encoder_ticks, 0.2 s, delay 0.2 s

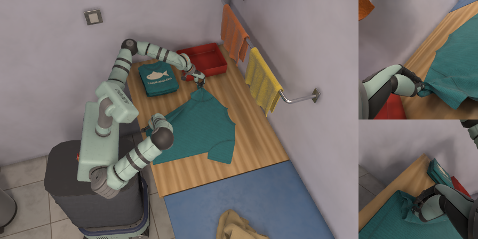R joints 144 15 -111 109 -96 11 -145, 326 186 824, 0 0 -100, -7 100 0, 1, tips 14 37 101, 18 50 103, 3 50 103. L joints 102 100 -93 100 102 -46 41, 593 418 872, 2 -8 -100, -100 0 -2, 0, tips 18 -44 101, 18 -51 107, 4 -35 99. Torso joints 120. Base. Camera 381 -787 2265, 4 57 -82, 100 -8 0
3684,2222,783,3284,953,2172,402,1,14,37,101,18,50,103,3,50,103,3210,3183,989,3186,3210,1521,2513,0,18,-44,101,18,-51,107,4,-35,99,120,0,0,2048

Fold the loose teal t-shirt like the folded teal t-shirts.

3682,2225,781,3288,939,2172,414,0,15,48,96,17,39,100,3,46,102,3210,3183,989,3186,3211,1521,2513,0,19,-73,78,15,-19,89,4,-33,98,120,0,0,2048
